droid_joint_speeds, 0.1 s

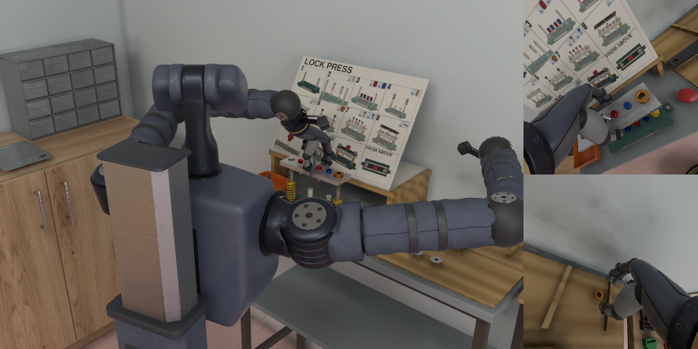R joints 115 72 -115 86 -110 65 -129, 586 -527 877, 0 0 -100, 85 -53 0, 44, tips 15 17 124, 24 77 125, 6 76 125, -10 40 66, -21 39 59. L joints 104 16 -85 103 71 -83 72, 504 -57 947, 0 0 -100, -96 29 0, 49, tips 15 -14 124, 24 -78 125, 7 -78 125, -10 -42 56, -22 -42 51. Torso joints 525. Base. Camera -777 -562 1561, 81 42 -42, 46 -89 -1

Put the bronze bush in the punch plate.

[-0.04, 0.01, -0.01, 0.01, -0.02, -0.04, 0.02, 0.54, 0.000, 0.000, 0.000, 0.000, 0.000, 0.000, 0.000, 0.000, 0.000, 0.000, 0.000, 0.000, 0.000, 0.000, 0.000, 0.00, 0.00, 0.00, 0.00, 0.00, 0.00, 0.00, 0.64, 0.000, 0.000, 0.000, 0.000, 0.000, 0.000, 0.000, 0.000, 0.000, 0.000, 0.000, 0.000, 0.000, 0.000, 0.000, -0.001, 0.000, 0.000, 0.00]
